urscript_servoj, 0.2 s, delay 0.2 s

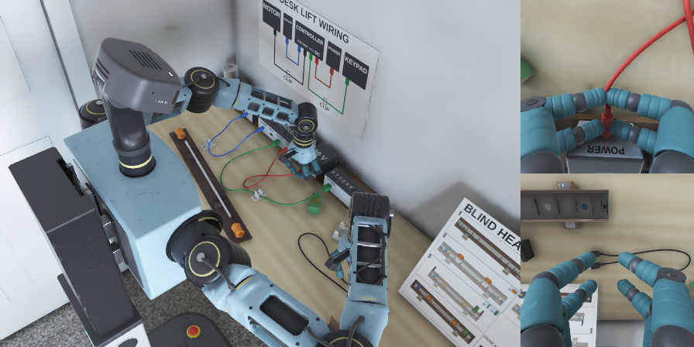R joints 120 86 -117 130 94 -91 -46, 354 -319 194, 0 0 -100, 0 100 0, 23, tips 19 -20 131, 19 20 131, -19 20 131, -19 -20 131. L joints 83 12 -110 52 -80 70 132, 570 104 22, -3 -1 -100, -5 100 0, 0, tips 19 5 108, 19 -6 107, -19 -10 107, -19 10 107. Torso joints 664. Base. Camera -169 -679 1142, 42 55 -72, 80 -60 0
servoj([2.1014, 1.5027, -2.0335, 2.2714, 1.6413, -1.5967, -0.8112]) # right
rq_move(202) # right
set_thumb([0.019, -0.020, 0.131]) # right
set_index([0.019, 0.020, 0.131]) # right
set_middle([-0.019, 0.020, 0.131]) # right
set_ring([-0.019, -0.020, 0.131]) # right
servoj([1.4473, 0.2054, -1.9267, 0.9040, -1.4005, 1.2176, 2.3089]) # left
rq_move(255) # left
set_thumb([0.019, 0.005, 0.108]) # left
set_index([0.019, -0.006, 0.107]) # left
set_middle([-0.019, -0.010, 0.107]) # left
set_ring([-0.019, 0.010, 0.107]) # left
set_torso([0.664])
set_base([0.000, 0.000, 0.0000])

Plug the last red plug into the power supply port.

servoj([2.0987, 1.4946, -2.0355, 2.2621, 1.6425, -1.5926, -0.8137]) # right
set_thumb([0.019, -0.019, 0.131]) # right
set_index([0.019, 0.020, 0.132]) # right
set_ring([-0.019, -0.021, 0.131]) # right
servoj([1.4290, 0.1591, -1.9149, 0.7981, -1.3851, 1.2378, 2.2509]) # left
set_thumb([0.019, -0.005, 0.100]) # left
set_index([0.019, 0.008, 0.095]) # left
set_middle([-0.019, 0.004, 0.095]) # left
set_ring([-0.019, -0.006, 0.094]) # left
set_base([0.000, 0.000, -0.0001])
